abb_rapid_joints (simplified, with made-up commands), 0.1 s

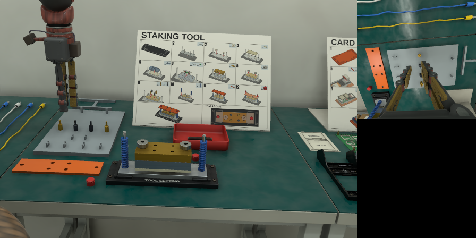R joints -14 38 27 66 0 48 94, 712 170 902, 0 -1 -100, 98 18 0, 30. Torso joints 258. Camera -103 -321 1246, 90 20 -39, 23 -97 4
MoveAbsJ [-14.0,37.5,27.1,66.5,-0.4,48.4,93.8], v10, fine, tool0;
g_MoveTo 30.3;
Set_torso [257.8];

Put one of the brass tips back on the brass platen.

MoveAbsJ [-15.5,40.6,26.6,64.0,-0.1,48.0,92.6], v300, fine, tool0;
